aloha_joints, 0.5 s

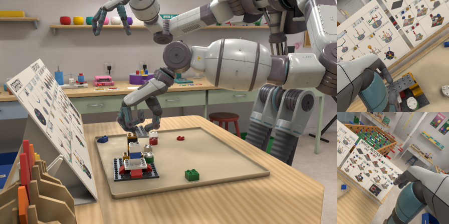R joints 66 57 -34 120 55 -94 43, 650 -300 427, 0 0 -100, 100 0 0, 119, tips 21 -14 152, 30 130 154, 6 130 155. L joints 49 45 -43 97 42 -63 24, 741 258 116, -1 0 -100, -97 23 1, 13, tips 24 -34 134, 26 -79 136, 9 -55 81. Torso joints 544. Camera 1064 1140 390, -42 -88 -22, -90 43 -1
[0.852, 0.786, -0.746, 1.700, 0.726, -1.100, 0.422, 0.11, 0.024, -0.034, 0.134, 0.026, -0.079, 0.136, 0.009, -0.055, 0.081, 1.152, 0.991, -0.599, 2.087, 0.967, -1.642, 0.748, 1.00, 0.021, -0.014, 0.152, 0.030, 0.130, 0.154, 0.006, 0.130, 0.155, 0.544]

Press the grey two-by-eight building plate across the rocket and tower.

[0.872, 0.741, -0.759, 1.635, 0.714, -1.077, 0.391, 0.00, 0.025, -0.050, 0.127, 0.029, -0.064, 0.128, 0.009, -0.056, 0.080, 1.152, 0.992, -0.598, 2.087, 0.968, -1.641, 0.748, 1.00, 0.021, -0.014, 0.152, 0.030, 0.130, 0.154, 0.006, 0.130, 0.155, 0.544]
